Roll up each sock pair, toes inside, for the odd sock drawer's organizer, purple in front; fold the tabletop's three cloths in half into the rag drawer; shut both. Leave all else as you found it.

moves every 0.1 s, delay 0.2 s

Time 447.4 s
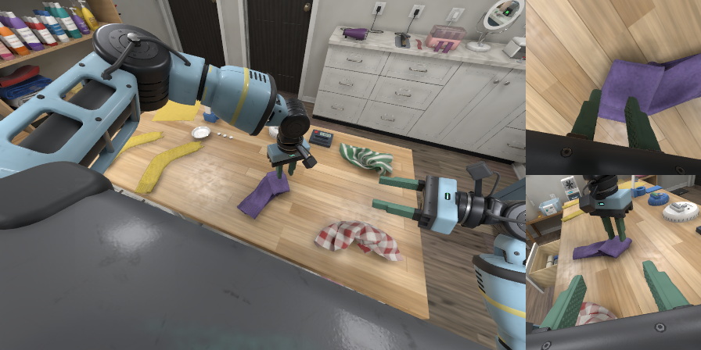C552 R568590310420534550553500585068e603610216 L518621343500600500405500468030e449533329 E522552

L501507503500505501500
L501513504500509501500
L502515506500511500500e505509500
L501516505500509500500e505509500
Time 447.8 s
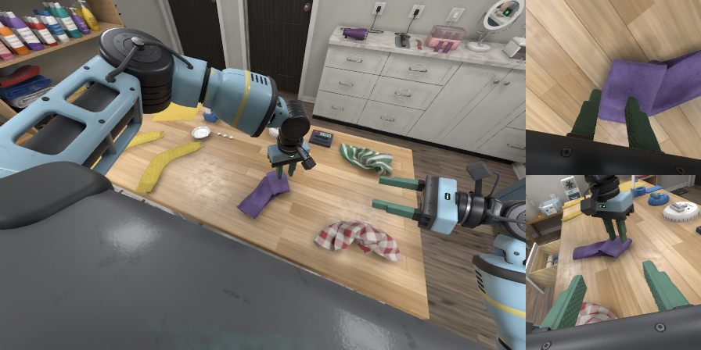C552 R568590310420534550553500585068e603610216 L518624344500600500403500475030e450535329 E522552

L501514503500506500500e504507499
L500513501e503508500
L500510501
L500509500
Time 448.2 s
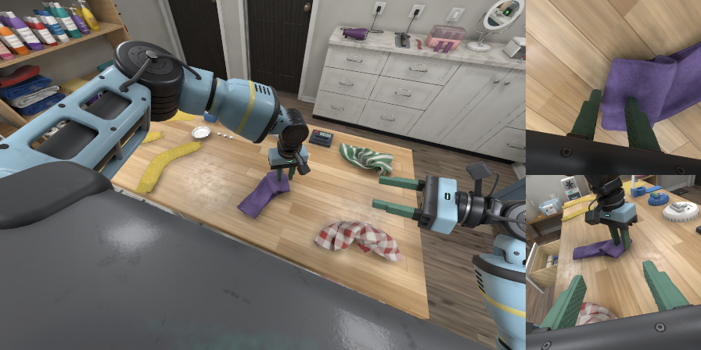C552 R568590310420534550553500585068e603610216 L519630346500600500401500484030e452539329 E522552

L500505501
hold
L500505500500500499494
hold
L500505499500500500486
